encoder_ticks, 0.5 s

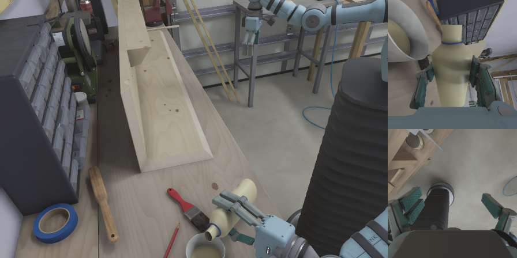R joints 70 0 45 0 -115 0, 553 -211 1126, 0 0 -100, 0 -100 0, 120. L joints -18 68 44 7 65 -41, 369 606 1107, 97 -24 -9, 4 -21 98, 65. Torso joints 487. Camera 239 951 1635, 38 -69 -62, -90 -44 -6
2842,2048,2565,2048,737,2048,120,1840,2820,2543,2129,2784,1585,65,487

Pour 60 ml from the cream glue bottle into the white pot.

2841,2048,2567,2048,736,2048,120,1824,2826,2556,2147,2779,1579,62,487
